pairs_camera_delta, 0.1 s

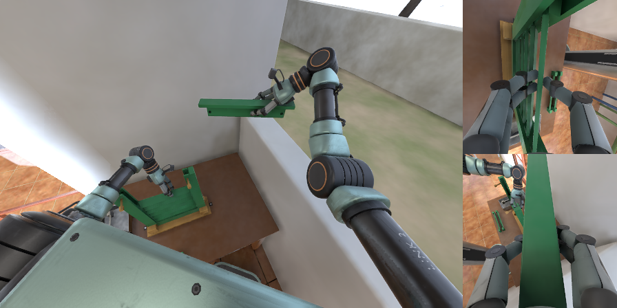R 84 -162 567, -75 37 55, 8 -77 63, 14, tips 0 -15 145, 12 16 146, -12 16 146. L -299 191 759, 32 81 49, 35 38 -85, 4, tips 0 12 145, 12 -9 146, -12 -9 147. Base. Head 17 50. Camera 980, 0 -64 -77

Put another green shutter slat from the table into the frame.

R: position x=+0 y=+0 z=-1 rotation rx=+0.0 ry=-0.1 rz=+0.1 grip=-14 thumb thumb_x=+0 thumb_y=+20 thumb_z=-10 index index_x=+0 index_y=-17 index_z=-7 middle middle_x=+0 middle_y=-15 middle_z=-6 | L: position x=+0 y=+1 z=+0 grip=+5 thumb thumb_x=+0 thumb_y=+3 thumb_z=+0 index index_x=+0 index_y=-3 index_z=+0 middle middle_x=+0 middle_y=-3 middle_z=+0 | base forward=+0 left=+0 turn_left=+0.0
